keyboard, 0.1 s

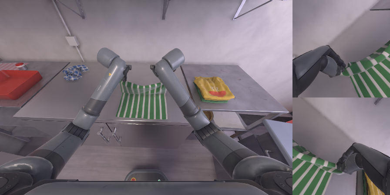R 106 397 497, 0 100 0, 6 0 100, 0, tips 16 39 124, 23 47 123, 6 51 125, -13 48 121. L -144 398 507, -1 100 0, -5 0 -100, 0, tips 14 -42 122, 24 -51 125, 6 -55 124, -13 -48 121. Base. Head 0 49. Camera 554, 0 75 66, 100 0 0

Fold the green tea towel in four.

R> a1 f1 s3 L> a1 f1 s3
